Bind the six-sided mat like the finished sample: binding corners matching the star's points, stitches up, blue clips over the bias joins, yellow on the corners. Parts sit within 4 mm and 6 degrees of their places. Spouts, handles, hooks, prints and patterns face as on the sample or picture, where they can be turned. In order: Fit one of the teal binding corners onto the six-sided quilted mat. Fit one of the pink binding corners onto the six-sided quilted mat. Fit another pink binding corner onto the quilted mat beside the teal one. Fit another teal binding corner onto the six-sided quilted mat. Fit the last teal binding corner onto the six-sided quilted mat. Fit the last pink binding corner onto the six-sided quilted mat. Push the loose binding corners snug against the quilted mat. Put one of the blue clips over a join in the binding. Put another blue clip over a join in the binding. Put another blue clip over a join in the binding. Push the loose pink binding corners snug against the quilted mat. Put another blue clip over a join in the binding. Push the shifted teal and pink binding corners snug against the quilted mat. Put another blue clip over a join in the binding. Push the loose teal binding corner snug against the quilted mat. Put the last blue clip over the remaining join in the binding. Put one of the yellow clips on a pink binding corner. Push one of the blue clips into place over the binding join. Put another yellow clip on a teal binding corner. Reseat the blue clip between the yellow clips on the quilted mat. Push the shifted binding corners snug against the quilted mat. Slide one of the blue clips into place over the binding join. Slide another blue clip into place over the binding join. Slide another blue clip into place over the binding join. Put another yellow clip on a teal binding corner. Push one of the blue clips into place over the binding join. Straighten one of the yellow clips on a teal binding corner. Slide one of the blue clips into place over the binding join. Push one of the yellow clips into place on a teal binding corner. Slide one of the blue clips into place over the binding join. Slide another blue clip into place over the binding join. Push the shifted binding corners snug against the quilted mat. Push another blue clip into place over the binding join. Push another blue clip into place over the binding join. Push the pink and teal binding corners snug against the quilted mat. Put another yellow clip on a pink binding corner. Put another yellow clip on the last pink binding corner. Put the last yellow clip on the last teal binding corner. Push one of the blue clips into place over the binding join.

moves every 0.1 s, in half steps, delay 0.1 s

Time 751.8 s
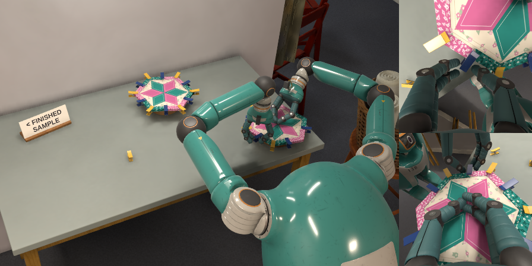C542 R586822634453556432422511562000t500492644i512502646m488499643e671786626 L566826611500600500596500473020t500519645i512482646m488482647e506780567

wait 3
Rm500505503 Lt500495500i500505500m500506500
hold
Lt500495500
Lt500495500i500505500m500506500
Lt500495500i500505500m500506500
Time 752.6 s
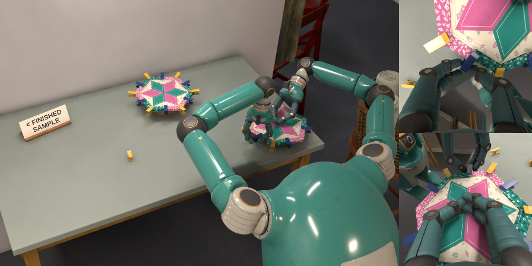C542 R586822633453556432422511562000t500492644i512502646m488500643e671786626 L566826611500600500596500473011t500514645i512486646m488487647e506780568

Lt500495500i500505500m500506500
Lt500495500i500505500m500506500
Rt500499500 Lt500495500i500505500
Rt500499500m500505503 Lt500500499i500506500
Rt500500499 Lt500497498i500503498m500502498
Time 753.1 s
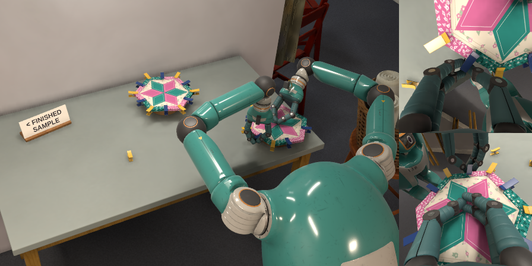C542 R586822633453556432422511562000t500492644i512501646m488499643e671786626 L566825611500600500596500473000t500510646i512490648m488495647e506780567

Rt500501500 Lt500494497i500505497m500504498
Lm500503498
Li500505498
hold
hold
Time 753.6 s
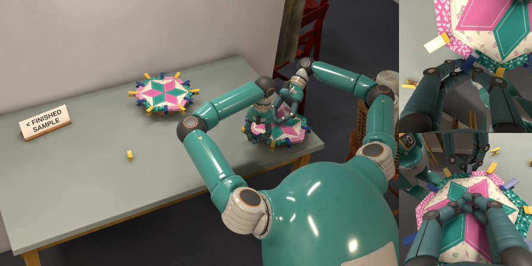C542 R586822633453556432422511562000t500492644i512502646m488500643e671786626 L566825611500600500596500473000t500509645i512490647m488498645e506780567

Rt500499500
Rt500499500
Rt500499500
Rt500501500
Rt500501500
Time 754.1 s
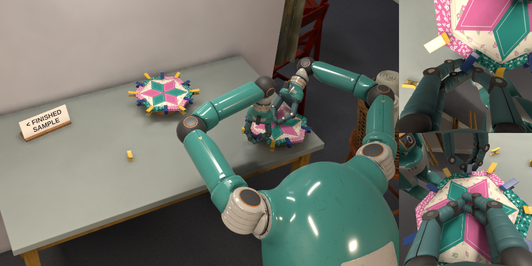C542 R586822633453556432422511562000t500492644i512502646m488500643e671786626 L566825611500600500596500473000t500509645i512490647m488498645e506780567

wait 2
L502502504495496491500t500493497i500507497m500502499
L501502502492492486500t500492497i500508497m500503499
L501504502491486484500
L503502501492484486500t500491496m500503499
L504502498493492492500
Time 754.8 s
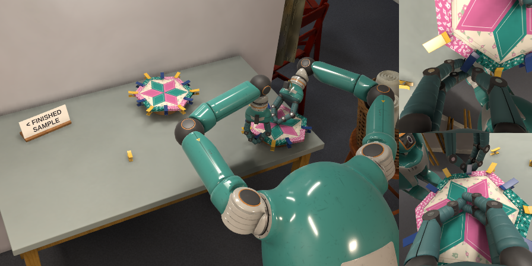C542 R586822633453556432422511562000t500492644i512502646m488499642e671786626 L567826611509600496598490480000t500509646i512490647m488499645e504782566

L504502498496504497500
Rm500506504
L501502502499502498500
hold
hold
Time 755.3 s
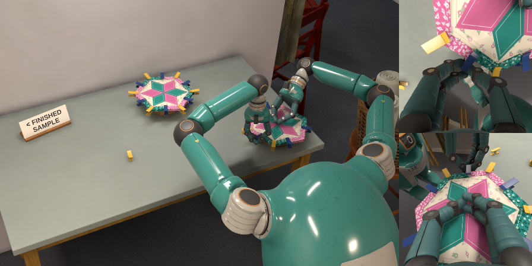C542 R586822633453556432422511562000t500492644i512502646m488500642e671786626 L567825610511599495597488480000t500509646i512490647m488499645e504783566

hold
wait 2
Rt500499500 L503504505496500497500
Rt500499500 L504504507494500494500
Rt500499500 L503502510493504492500
Rt500501500 L503502510494506494500
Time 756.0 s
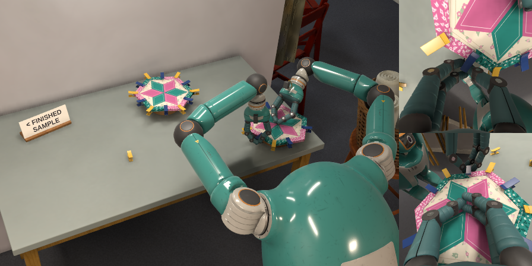C542 R586822633453556432422511562000t500491644i512501646m488499642e671786626 L567826610514599493597485480000t500509646i512489647m488499645e504783567

Rt500501500 L506502511496500497500
L506502511499492498500
L506502511500494500500
L506502511500500500500
hold
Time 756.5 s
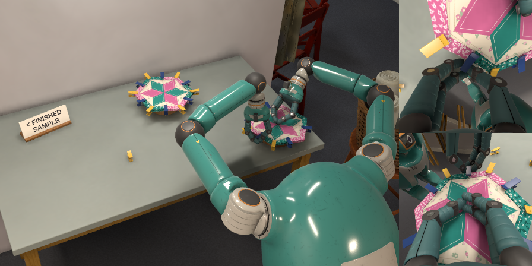C542 R586822633453556432422511562000t500491644i512502646m488500642e671786626 L568826611515598491597484481000t500509646i512489647m488499645e506784568

hold
hold
hold
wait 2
L503502510502502499500
L506504511504510503500
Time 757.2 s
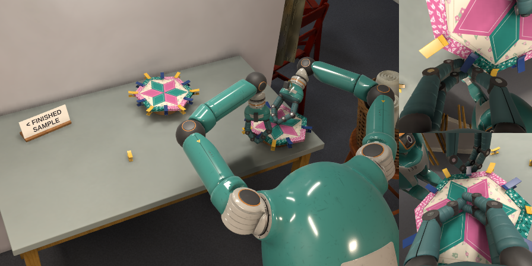C542 R586822633453556432422511562000t500491644i512502646m488499642e671786626 L568826611515598491597484481000t500509646i512489647m488499645e506784568

L508504511507518505500
L507504510507524505500
L504504507505520504500
L505504504504498503500
L504504503505476502500
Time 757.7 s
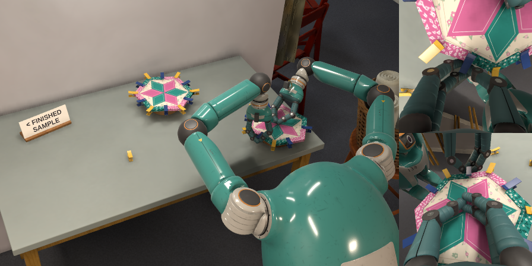C542 R586822633454556432422511562000t500491644i512502646m488499642e671786626 L569826612509599493594489466000t500508645i512489647m488499645e508783568

L504504503504466500500e490492494
L505504504502468499500
L506504506499492498500
L503504510497520499500
L503502510498536501500
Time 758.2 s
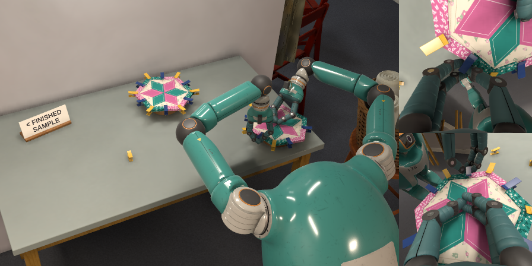C542 R586822633453556432422511562000t500491644i512502646m488500642e671786626 L569826612509600498598490483000t500508645i512490647m488499645e507782568

L504502507498534501500
L503504505500510500500
L504504503501484497500
L503502501501474497500
L504504503500476500500
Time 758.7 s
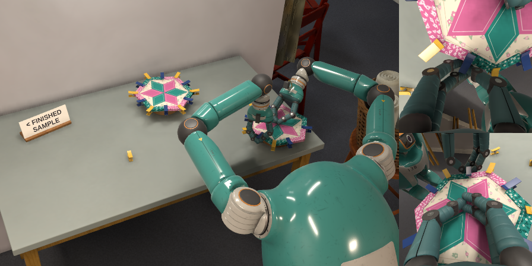C542 R586822633454556432422511562000t500491644i512502646m488499642e671786626 L569826612509600497596490475000t500507645i512489647m488499645e507782568

L504504503500486500500
hold
L502504504499498498500
hold
hold
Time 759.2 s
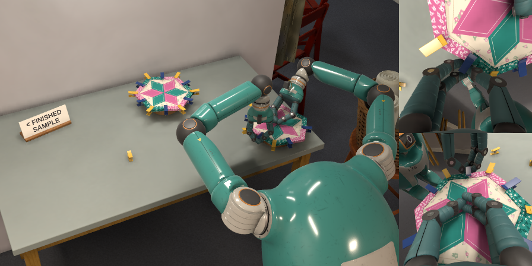C542 R586822633454556432422511562000t500491644i512502646m488499642e671786626 L569826612509600498598491483000t500507645i512490647m488499645e506782568

hold
hold
hold
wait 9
L505504504505506504500
L506504503510512510500
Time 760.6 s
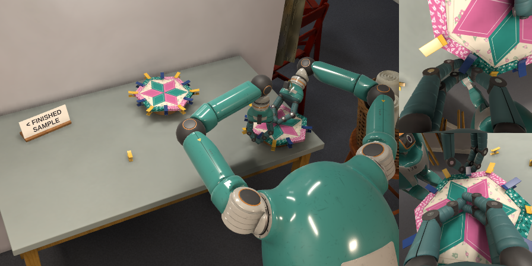C542 R586822633454556432422511562000t500491644i512502646m488499642e671786626 L569826612509600498598491483000t500507645i512490647m488499645e506782568

L508504502512514514500
L506504503509514513500
L505502504499512498500
L505502504489508488500
L505502504493500492500t500494497i500511496
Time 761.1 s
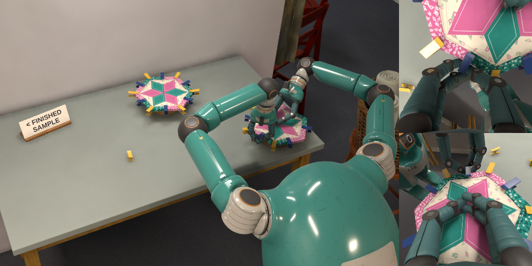C542 R586822633454556432422511562000t500491644i512502646m488499642e671786626 L569826611503600503596498472000t500506645i512488648m488498645e507780568

Rm500506504 L506502503503496501500
L506504503505496504500
hold
hold
hold
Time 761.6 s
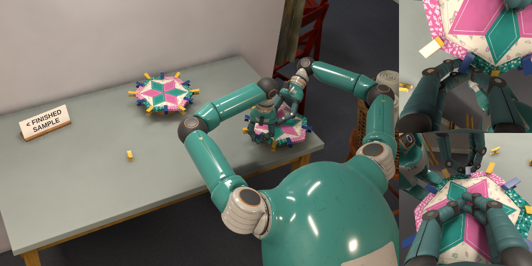C542 R586822633454556432422511562000t500491644i512502646m488499642e671786626 L570826611503600503597498475000t500506645i512488647m488498645e507781568

L505502504
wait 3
L501504506t500496498i500508497m500502499
L498506508t500499500i500502500m500501500
Lt500501500i500499500m500499500
L498504505t500502500i500497500m500497500
Lt500503500i500496500m500496500
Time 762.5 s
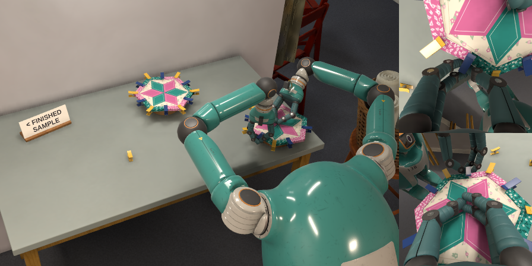C542 R586822633453556432422511562000t500491644i512502646m488499642e671786626 L569826612503600503597498475000t500508645i512488647m488498645e507781568

L497504504t500505500i500495500m500494500
L495504498t500512500i500490500m500487501
L490502494t500513500i500494499m500488501
L487502489t500511500i500498499m500490501
L484500484t500503501e480492488
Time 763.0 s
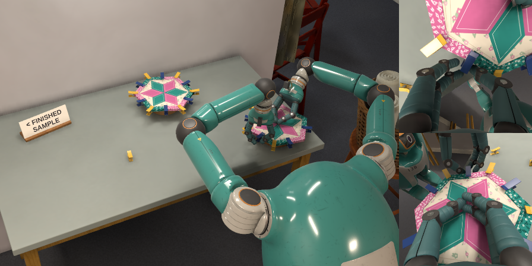C542 R586822633453556432422511562000t500491644i512502646m488499642e671786626 L568827610503600503597498475020t500519645i512479647m488486646e505781567

L482490484i500502500
L483476486t500498500
L491458491t500498500m500499500
L497448499
L501462502
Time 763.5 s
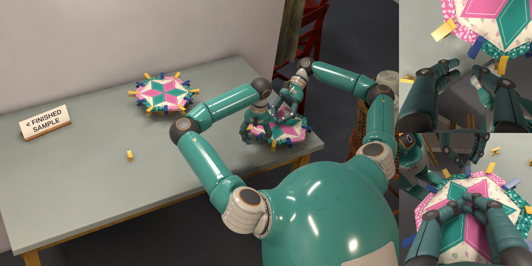C542 R586822633454556432422511562000t500491644i512502646m488499642e671786626 L564820606503600503597498475021t500520645i512481647m488482646e501776564

hold
hold
hold
Lt500505501i500496501m500496501
Lt500526504i500475504m500474504
Lt500555498i500444498m500444498
